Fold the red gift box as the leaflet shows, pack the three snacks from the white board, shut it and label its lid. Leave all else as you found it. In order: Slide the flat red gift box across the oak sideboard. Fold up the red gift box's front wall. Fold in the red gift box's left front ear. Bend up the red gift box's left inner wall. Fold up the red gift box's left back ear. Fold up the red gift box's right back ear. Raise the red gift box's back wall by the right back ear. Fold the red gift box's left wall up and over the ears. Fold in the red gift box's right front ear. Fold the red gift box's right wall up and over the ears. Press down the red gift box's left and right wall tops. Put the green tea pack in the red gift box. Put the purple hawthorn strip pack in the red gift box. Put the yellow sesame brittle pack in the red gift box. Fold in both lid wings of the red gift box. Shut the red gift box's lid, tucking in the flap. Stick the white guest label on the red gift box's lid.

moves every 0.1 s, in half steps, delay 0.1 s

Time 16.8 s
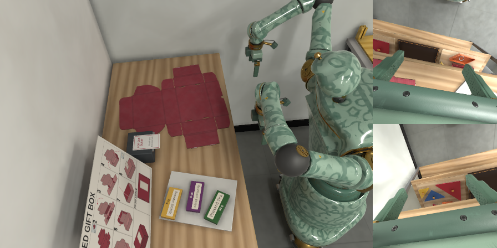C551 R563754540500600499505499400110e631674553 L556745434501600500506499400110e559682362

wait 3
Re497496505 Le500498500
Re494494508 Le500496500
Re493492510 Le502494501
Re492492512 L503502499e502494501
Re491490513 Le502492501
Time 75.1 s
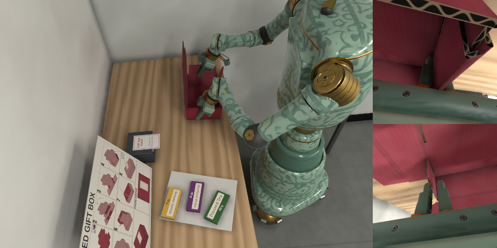C551 R495754536452588500499500400012e582729572 L492771480452588500498499400008e547722412

R565470464501490491500 L489504437494496506500e500498457
R565478457501492491500 L488504436494494506500e501496455
R560488451501496491500 L488504436e504496459
R558498445499498490500 L486504438492496504500e506496458
R557506440501498488500 L489504437491496506500e507496461
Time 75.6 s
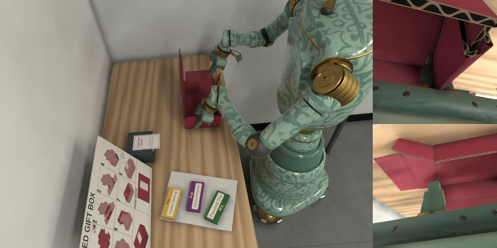C551 R511748525459591498506501400000e582730570 L490771466453588499501499400008e547722402

R553514442502500487500 L488504436491496506500e507494461
R539536456502500482500 L488504436492496504500
R526558472500500478500 L488506439492496504500
R513578487500500478500 L492510461
R507584497501500481500 L495514482
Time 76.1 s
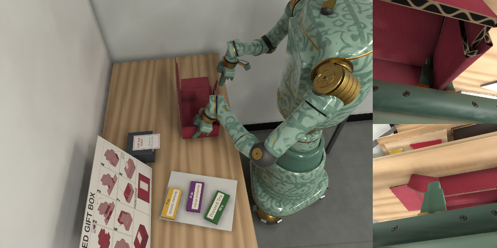C551 R522757514473596498507500400000e583734561 L487771452453588497504499400009e549720391

R502556501501500488500 L497516491
hold
R498502499
hold
R498500503
R490504522499502494500 L499516494
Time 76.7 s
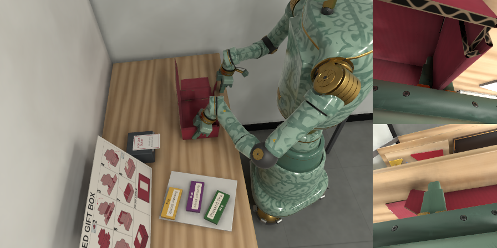C551 R522767514480598499507500400000e585735561 L487771452453588497504499400008e549720390

R482508541501504488500 L501516498
R464508543500504486500 L502516501
R448504535500502486500
R437504518501500488500
R435506504501500491500 L501516498
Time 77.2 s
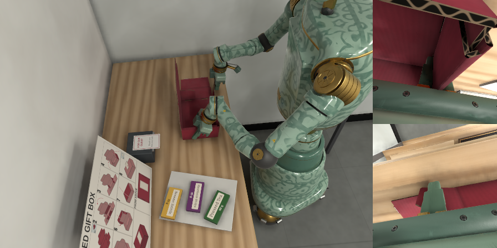C551 R515768522489599499505500400000e579732562 L487771452453588497505499400008e549720390

R438506485
R443506466498500499500
R456506451494500501500
R470506441490500501500
R490504433486500500500
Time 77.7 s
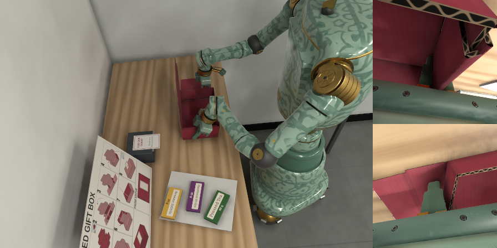C551 R500770516494600498505498400000e566728553 L487771452452588497505499400008e549720390

R508504431483500500500
R528502437483500500500
R542502449483500500500
R536500469488500499500
R516494487494500498500
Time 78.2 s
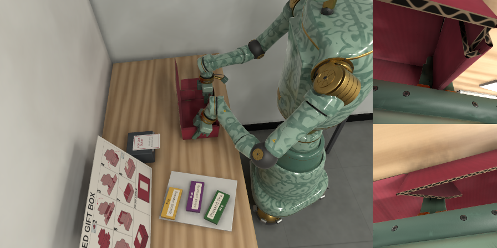C551 R504771500494599484505484401000e567731547 L487771452452588497505499400008e549720390

R489458502501500498500
R466418515505500496510
R452404535509500494507e435454504
R448414556509500494531e434442526
R450446582509500494500e450446541
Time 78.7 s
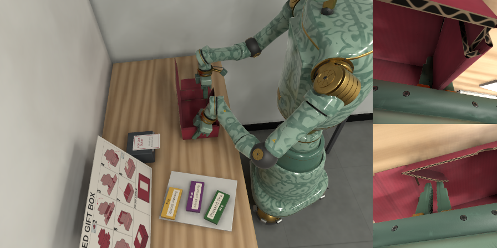C551 R501757501496599485505485401004e560726548 L487771452452588497505499400008e549720390

R451476602509500494540e471460543
R458504609508500496527e489478534
R466524607507498497518e501490527
R478548601
R490570590
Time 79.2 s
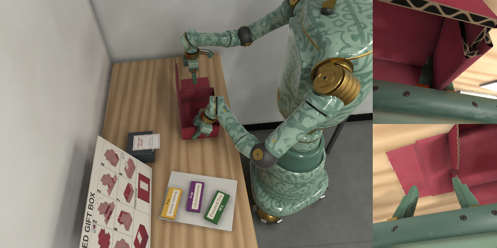C551 R489752526501600492505492400064e553717557 L487771452452588497505499400008e549720390

R497590568
R499596548
R499572523
R500540507
R500518500
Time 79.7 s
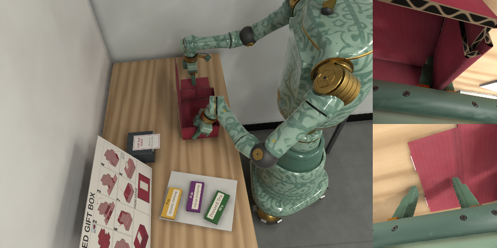C551 R488772542502600493506493400064e558720560 L487771452452588497505499400008e549720390

hold
hold
R501506488
R501506477
R502504475
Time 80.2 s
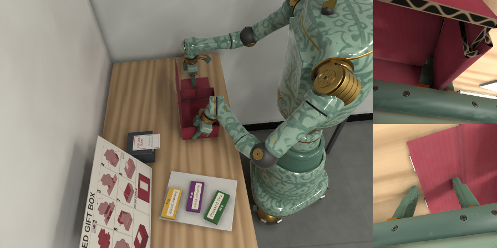C551 R488773541501600494505494400064e558721560 L487771452452588497505499400008e549720390

R502504479
hold
R501500488
R501494488
R500484486
